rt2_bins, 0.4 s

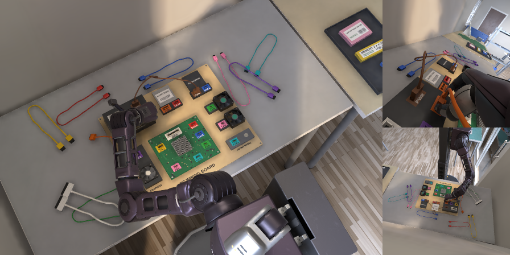R 89 -593 96, -1 -28 -96, -99 -12 4, 9, tips 15 25 104, 13 55 105, 5 38 53, -8 37 47, -19 35 43. Base. Camera 294 87 1583, -20 -35 -92, -90 43 3

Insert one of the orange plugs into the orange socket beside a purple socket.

0 129 128 125 128 128 128 255 128 129 127 128 128 127 128 128 128 128 128 128 128 128 128 128 128 128
